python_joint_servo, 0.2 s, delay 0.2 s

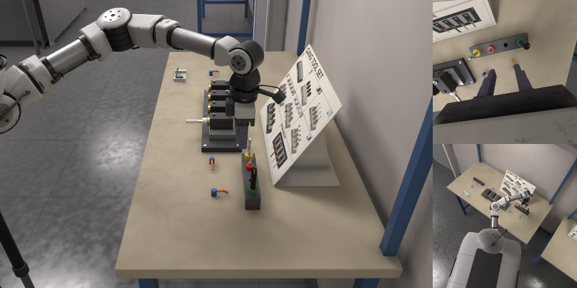R joints -18 108 97 78 71 87 -33, 795 -213 1034, 0 0 -100, -43 -90 0, 40. Torso joints 676. Base. Camera 375 -948 1610, 35 74 -57, 90 -43 0
arm.servo_j([-0.319, 1.890, 1.700, 1.364, 1.231, 1.519, -0.573])
arm.gripper.move(0.040)
torso.move(0.676)
base.move(0.000, 0.000, 0.000)

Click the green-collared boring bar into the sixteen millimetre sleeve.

arm.servo_j([0.025, 1.796, 1.817, 0.879, 1.139, 1.757, -0.441])
